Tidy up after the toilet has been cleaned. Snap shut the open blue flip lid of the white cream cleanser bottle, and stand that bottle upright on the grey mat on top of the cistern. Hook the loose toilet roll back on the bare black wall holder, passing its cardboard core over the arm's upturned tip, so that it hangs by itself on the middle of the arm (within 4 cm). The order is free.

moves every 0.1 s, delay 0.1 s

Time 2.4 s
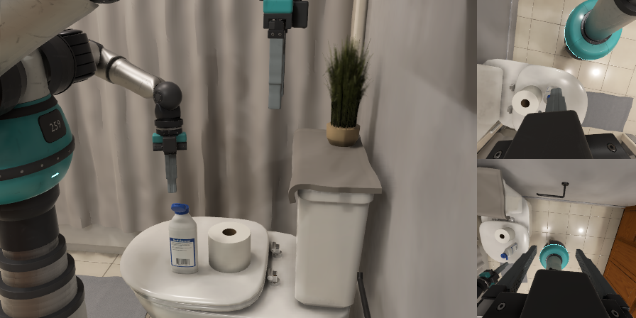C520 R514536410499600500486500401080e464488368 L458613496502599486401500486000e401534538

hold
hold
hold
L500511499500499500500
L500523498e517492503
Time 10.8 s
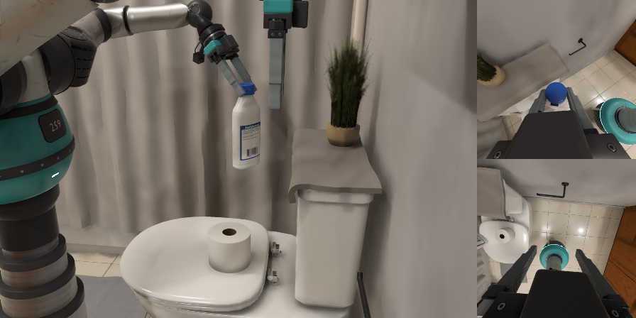C520 R514536411499600500486500401080e464488368 L508552511554576464444500417039e407515538

L548473496499485498500
L549478496498486498500
L549482497499487498500
L546487497499490497500
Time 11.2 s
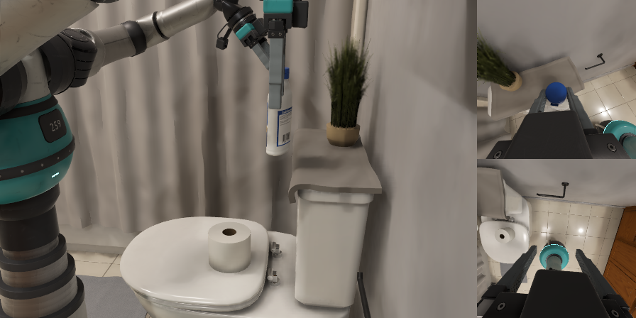C520 R514536411499600500486500401080e464488368 L529543510560576476464500407039e429523538

L543491496499492497500
L538497496500493499500
L535500496500495499500
L532502497500497499500
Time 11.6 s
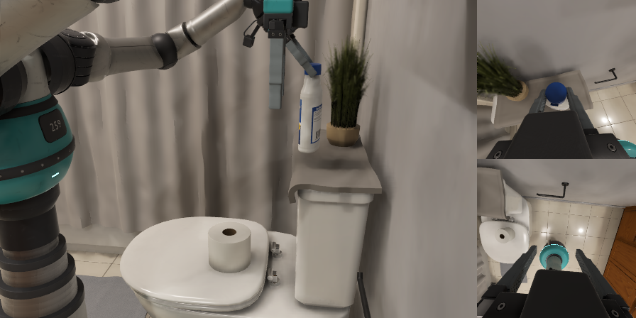C520 R514536411499600500486500401080e464488368 L547541509563576484476500403039e450530529

L528504498500497499500
L520506498
L511508498
L503507500
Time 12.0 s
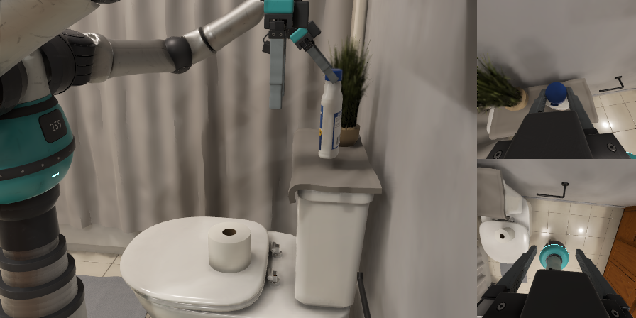C520 R514536410499600500486500401080e464488368 L558545508564575486479499402039e460531522

L500504500500500499500e497499503
L499500500
hold
hold
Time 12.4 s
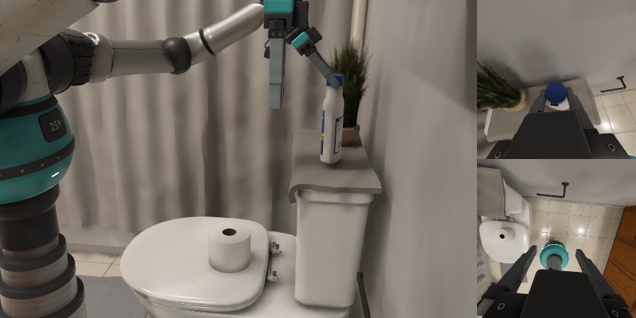C520 R514536411499600500486500401080e464488368 L559547508565575486479500402039e459532523

hold
hold
hold
L499497500
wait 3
L499499500
L499501500
L499503500
L499504500
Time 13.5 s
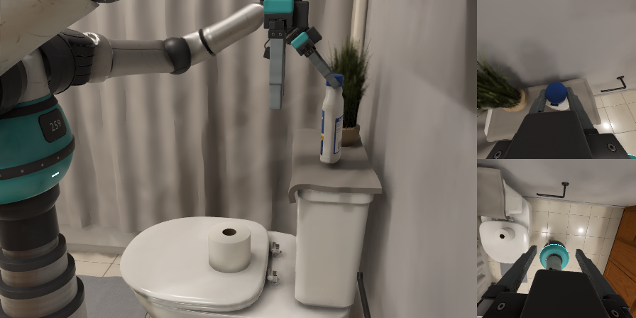C520 R514536411499600500486500401080e464488368 L559547508565575486479500402039e459532523

L499503500
L499503499
L499503499
L499503500
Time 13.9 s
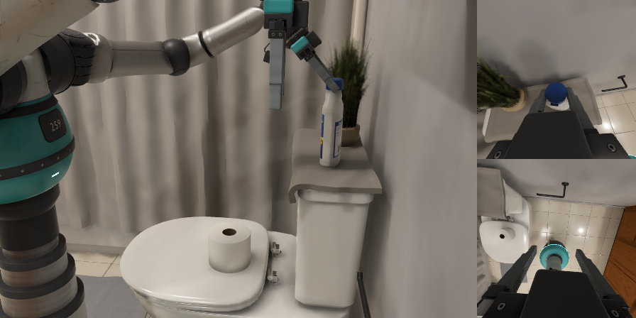C520 R514536411499600500486500401080e464488368 L559550508565575486479500402039e458533523

L499503500
L500505500
L500498500
L500498500
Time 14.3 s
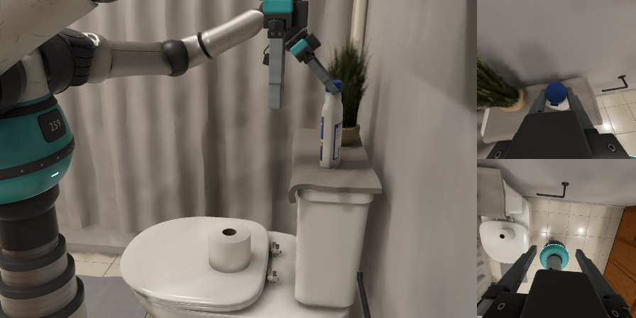C520 R514536410499600500486500401080e464488368 L558551508565575486479500402039e458534524

hold
hold
hold
hold
L499499500500500500523
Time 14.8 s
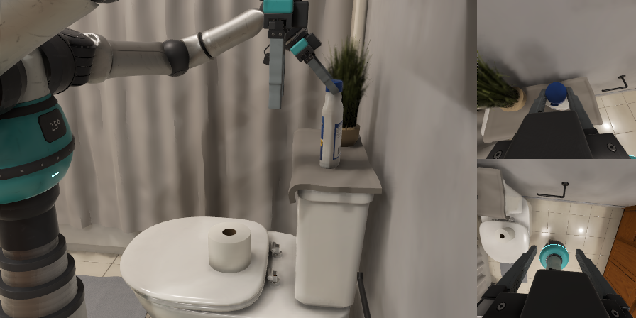C520 R514536411499600500486500401080e464488368 L559551508565575486479499402039e458533524

L500501500
hold
hold
hold
